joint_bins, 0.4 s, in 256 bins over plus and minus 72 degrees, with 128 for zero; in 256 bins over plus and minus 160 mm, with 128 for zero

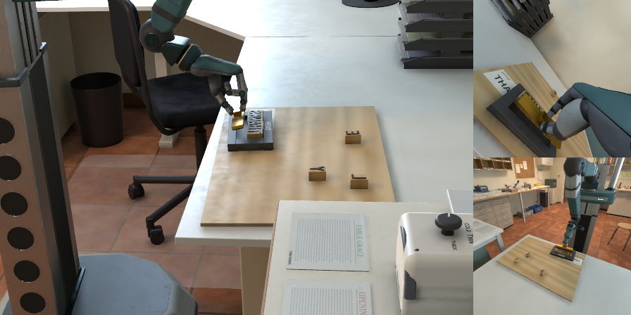R joints 12 77 134 -85 -12, 414 -67 76, 28 -19 -94, 96 -3 29, 4, tips 16 32 124, 16 58 126, 6 45 63. Torso joints 772. Base. Camera 452 -1701 732, -2 90 -43, 100 1 -4

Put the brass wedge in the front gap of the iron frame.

128 132 124 127 129 0 128 128 128 128 128 128 128 128 128 128 128 128 128
